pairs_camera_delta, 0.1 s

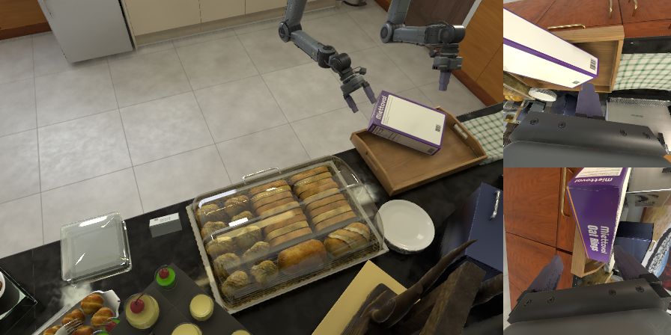R 485 -269 1523, 50 87 4, 48 -24 -85, 94. L 796 -333 1469, 1 94 35, 100 -3 7, 0. Base. Camera 1175, 2 -58 -82

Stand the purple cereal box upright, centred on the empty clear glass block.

R: position x=+6 y=+0 z=+2 rotation rx=-3.0 ry=+7.3 rz=-4.4 | L: position x=-3 y=-32 z=+17 rotation rx=-1.9 ry=-2.4 rz=-5.2 grip=+1 | base forward=+0 left=+0 turn_left=+0.0
